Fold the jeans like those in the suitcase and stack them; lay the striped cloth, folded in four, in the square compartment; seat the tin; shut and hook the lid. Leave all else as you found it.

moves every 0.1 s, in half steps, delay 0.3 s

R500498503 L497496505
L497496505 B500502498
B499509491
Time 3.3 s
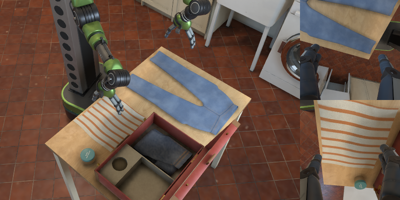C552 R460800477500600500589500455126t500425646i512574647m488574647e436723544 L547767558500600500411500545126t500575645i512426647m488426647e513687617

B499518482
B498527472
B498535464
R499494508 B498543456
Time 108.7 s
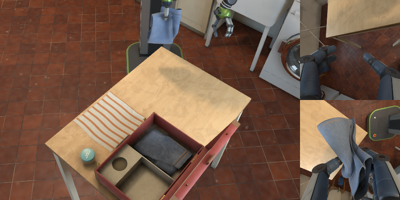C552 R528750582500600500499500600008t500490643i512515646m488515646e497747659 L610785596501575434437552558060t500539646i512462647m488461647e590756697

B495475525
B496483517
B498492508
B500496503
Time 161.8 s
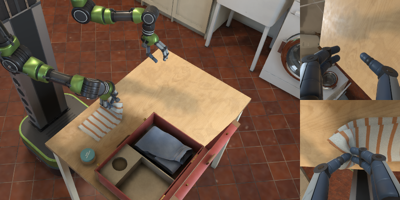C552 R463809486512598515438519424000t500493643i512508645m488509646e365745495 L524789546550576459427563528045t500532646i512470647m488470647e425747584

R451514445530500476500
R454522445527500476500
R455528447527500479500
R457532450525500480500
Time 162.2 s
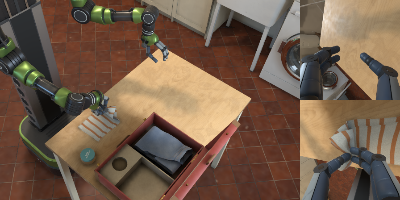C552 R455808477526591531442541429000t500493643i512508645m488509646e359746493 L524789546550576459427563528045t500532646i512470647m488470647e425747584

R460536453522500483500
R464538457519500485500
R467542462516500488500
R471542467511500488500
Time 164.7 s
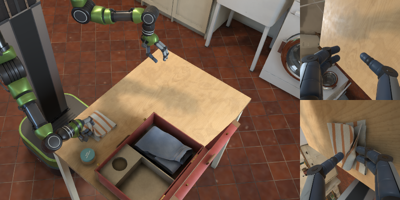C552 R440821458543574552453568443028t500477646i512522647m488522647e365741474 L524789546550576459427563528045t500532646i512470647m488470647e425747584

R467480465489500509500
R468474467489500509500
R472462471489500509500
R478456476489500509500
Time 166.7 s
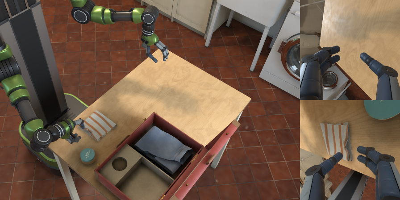C552 R430813447534585541449553432033t500474646i512524647m488524647e358744480 L524789546550576459427563528045t500532646i512470647m488470647e425747584

R498494517481480495500t500498500
R498494517479478493500t500497500i500503500m500503500
R499496518478476495500
R498496520478474495500t500497500i500504500m500503500
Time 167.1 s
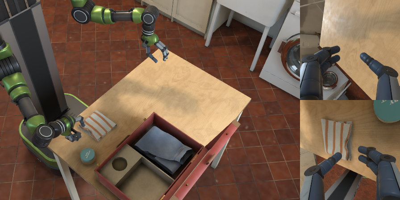C552 R430812449533587535458547423037t500472646i512526647m488527647e358745483 L524789546550576459427563528045t500532646i512470647m488470647e425747584

R499496524475472494500
R499494524472470494500t500497500i500503500m500503500
R498496527472468494500t500497500i500503500m500503500
R497496528471466495500t500497500i500503500m500503500
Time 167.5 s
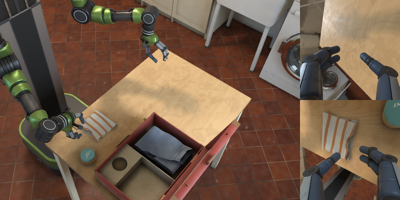C552 R430811452532590529470538413043t500469646i512530647m488530647e357745486 L524789546550576459427563528045t500532646i512470647m488470647e425747584

R497498531471464495500t500497500i500503500m500503500
R497500535469464497500t500497500i500503500m500503500
R497500538469462497500t500496500i500504500m500504500
R498502540468462498500
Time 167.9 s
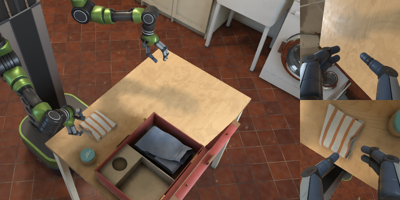C552 R430811455530593520488524404050t500466646i512533647m488533647e355746490 L524789546550576459427563528045t500532646i512470647m488470647e425747584

R498502542468460498500t500496500i500504500m500504500
R496504544468460498500m500504500
R496506544469460499500t500496500i500504500m500504500
R496506544468460502500t500496500i500504500m500504500
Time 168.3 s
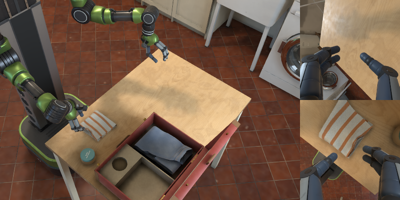C552 R430811461529595509509507401057t500462646i512537647m488536647e352747495 L524789546550576459427563528045t500532646i512470647m488470647e425747584

R496508544470460504500
R497508541473462504500t500497500i500504500m500504500
R497508538475462504500
R497510535478464507500t500497500
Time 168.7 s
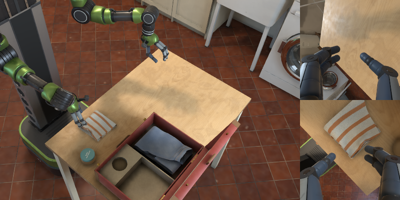C552 R430812468527596498530489405066t500458646i512541647m488541647e348747499 L524789546550576459427563528045t500532646i512470647m488470647e426747584

R498510532481466508500t500498500
R498512530482468509500t500498500i500502500m500502500
R497512525483468508500
R497514522486470508500
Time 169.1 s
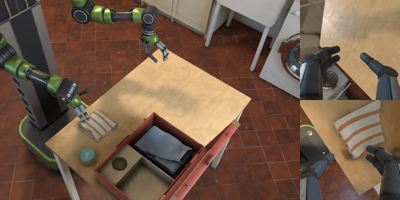C552 R430814474526596490550478416072t500455646i512544647m488544647e346747501 L524789546550576459427563528045t500532646i512470647m488470647e426747584

R498516520488472507500
R498520520488474507500
R498530517489478506500
R497542512492484506500
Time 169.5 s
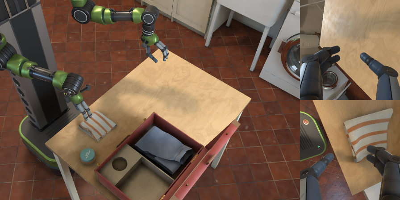C552 R429816478523596486565474428075t500454646i512545647m488545647e347747501 L524789546550576459427563528045t500532646i512470647m488470647e426747584

R501552507495490504500
R501554502
R502540499
hold
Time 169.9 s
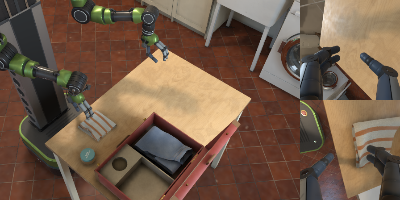C552 R430822480522596483573473438075t500454646i512545647m488545647e348747501 L524789546550576459427563528045t500532646i512470647m488470647e426747584

R499508498
hold
hold
hold
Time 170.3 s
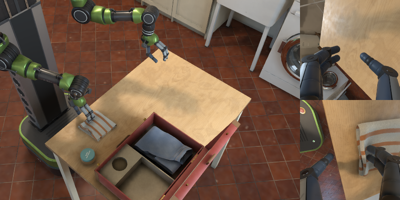C552 R430828480521596483574473439075t500454646i512545647m488545647e350747500 L524789546550576459427563528045t500532646i512470647m488470647e426747584

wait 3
Ri500501499m500501499
hold
hold
R499500498
Ri500500501m500499501
R497502500499500498500
Rt500501500i500498501m500498501
R494502502498500497500t500505500i500495500m500495500
R492502503498500497500t500504500
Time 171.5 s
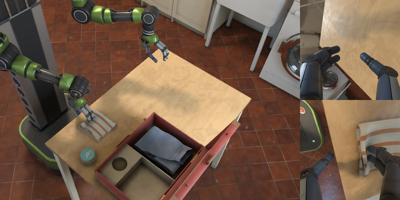C552 R430828480521596483574472439076t500454646i512547646m488546646e350747500 L524789546550576459427563528045t500532646i512470647m488470647e426747584

R491502505496500495500t500500499i500500499m500500499
R492502506t500504500i500496500m500496500
R492500506496500495500t500503500i500497500m500497500
R492500506496500495500t500505500i500495500m500495500
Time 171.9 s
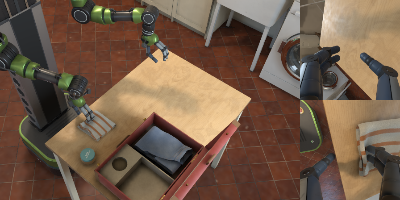C552 R430828480523595481574470440070t500457646i512544647m488544647e349747501 L524789546550576459427563528045t500532646i512470647m488470647e426747584

R491500507496500495500i500495500m500495500
R491500505495500494500t500504500i500495500m500495500
R491500505495500494500i500495500m500495500
R491500505497500492500t500505500i500495500m500495500
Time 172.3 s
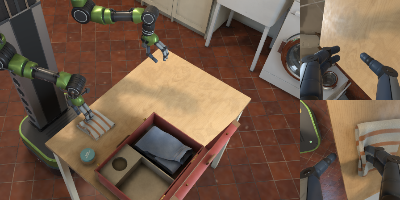C552 R429828481525594479573467440064t500461645i512542646m488542646e346747501 L524789546550576459427563528045t500532646i512470647m488470647e426747584

R492500506495500494500i500495500m500495500
R492500506494500492500t500505500i500495500m500495500
R491500507494500492500t500503500i500495500m500495500
R489500506493500491500t500504500i500495500m500495500
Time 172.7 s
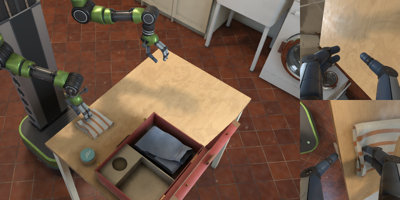C552 R428828482529593477572463441056t500465645i512538647m488538646e343747502 L524789546550576459427563528045t500532646i512470647m488470647e426747584

R491500507493500491500i500495500m500495500
R491500507491500489500t500504500i500495500m500495500
R492500506491500489500i500495500m500495500
R491500505490500487500t500505500i500495500m500495500
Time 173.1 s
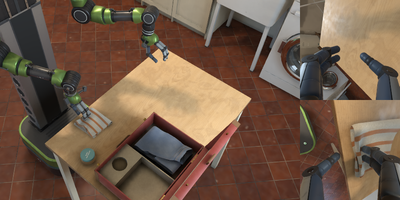C552 R427828482533591473570458443047t500470646i512533647m488533647e339747503 L524789546550576459427563528045t500532646i512470647m488470647e426747584

R489502506489500486500i500495500m500495500
R491502507488500484500t500505500i500495500m500495500
R489502509486500483500t500503500i500495500m500495500
R489502509485500481500t500504500i500494500m500494500
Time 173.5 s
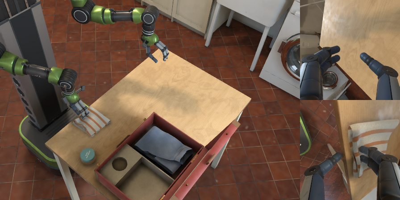C552 R426828483538587468567450445037t500474645i512528647m488528647e335747503 L524789546550576459427563528045t500532646i512470647m488470647e426747584

R488502507485500478500i500494500m500494500
R488502507483500475500t500504500i500494500m500494500
R486504508478500472500i500494499m500494499
R487504510474500467500t500504499i500496499m500496499
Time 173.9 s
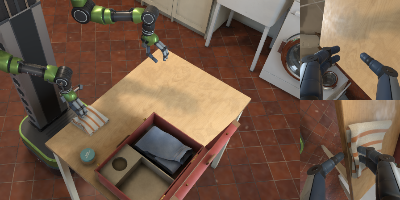C552 R424829484546580462562440449028t500479645i512524647m488523647e329746503 L524789546550576459427563528045t500532646i512470647m488470647e426747584

R486504511471500464500t500502500i500496499m500496499
R486502511473498466500t500504500i500494500m500494500
R487500510478498472500t500504500
R487496510487498480500t500504500i500495500m500495500
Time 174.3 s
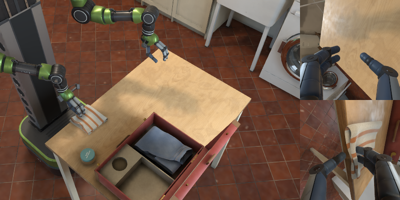C552 R423829485557567452551425458019t500483645i512519647m488519647e322745501 L524789546550576459427563528045t500532646i512470647m488470647e426747584

R489492509493500488500t500504500i500494499m500494499
R491490507t500504500i500494499m500494499
Rt500504500i500494500m500495500
R495494504t500504500i500495500m500495500
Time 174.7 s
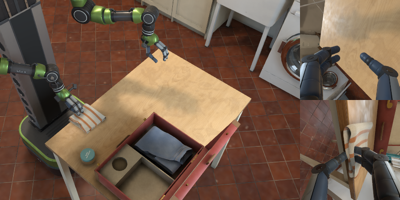C552 R421829486566551445540414467010t500487645i512514647m488514647e318743496 L524789546550576459427563528045t500532646i512470647m488470647e426747584

Rt500505500i500495500m500495500
Rt500505500i500493500m500494500
Ri500493499m500493499
Rt500501499i500491499m500492499
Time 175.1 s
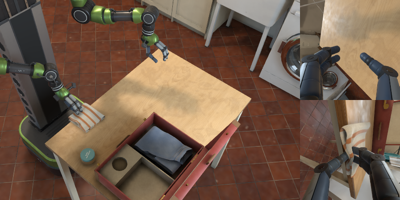C552 R421827487567550445538413468002t500490646i512509647m488509647e317743495 L524789546550576459427563528045t500532646i512470647m488470647e426747584

Rt500507497i500494497m500494497
Rt500512495i500491496m500492496
Rt500516493i500489494m500489494
Rt500516493
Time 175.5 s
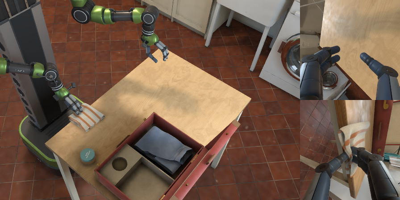C552 R421827487567550445538413468000t500489647i512506649m488507648e316743495 L524789546550576459427563528045t500532646i512470647m488470647e426747584

hold
R500498500i500488495
R500486500501500502500
R502470499504498505500
R503456495505498506500
R507446492505498506500
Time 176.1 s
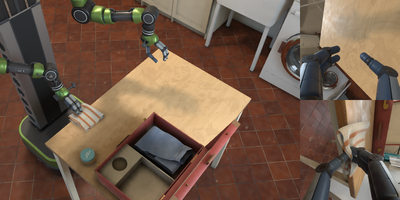C552 R421827487567550445538413468000t500491647i512506648m488507648e316743495 L524789546550576459427563528045t500532646i512470647m488470647e426747584

R508438491506500508500
R511432488505500509500
R515424483506500511500
R518418475506500508500
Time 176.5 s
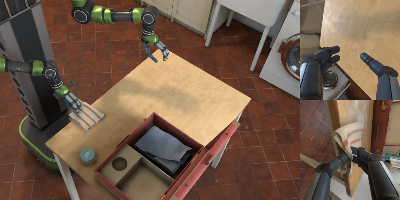C552 R421822487566553447541415466000t500491647i512506648m488507648e314742496 L524789546550576459427563528045t500532646i512470647m488470647e426747584

R520412461506500508500
R520410448506500508500
R522408431506500508500
R524410417506500508500
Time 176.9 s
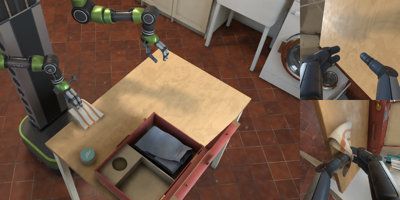C552 R424810484563558449545419464000t500491647i512506648m488507648e313742499 L524789546550576459427563528045t500532646i512470647m488470647e426747584

R525414403506502508500
R529422392505502506500
R533432384503502508500
R536442379502500506500
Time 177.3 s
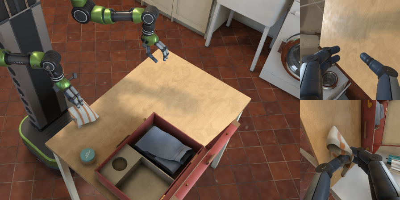C552 R427796474561563452549422460000t500491647i512506648m488507647e317743505 L524789546550576459427563528045t500532646i512470647m488470647e426747584

R538452375502500506500
R540458376504500505500
R539464382
R535470387502502503500
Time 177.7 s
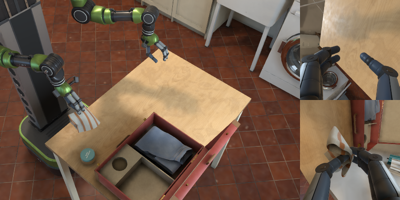C552 R432785456558567453552426458000t500491647i512506648m488507647e330746508 L524789546550576459427563528045t500532646i512470647m488470647e426747584

R535474396
R534476404
R531480417
R530482425
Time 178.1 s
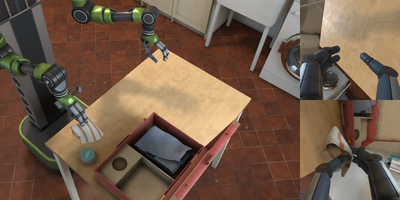C552 R439779437557569455554428457000t500491647i512506648m488507647e346747501 L524789546550576459427563528045t500532646i512470647m488470647e426747584

R527486435
R525486442
R520488448
R519490454
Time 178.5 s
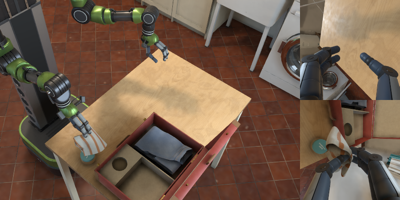C552 R444776423556570455554428456000t500491647i512506648m488507647e357746492 L524789546550576459427563528045t500532646i512470647m488470647e425747584

R512494467
R506496482
hold
hold
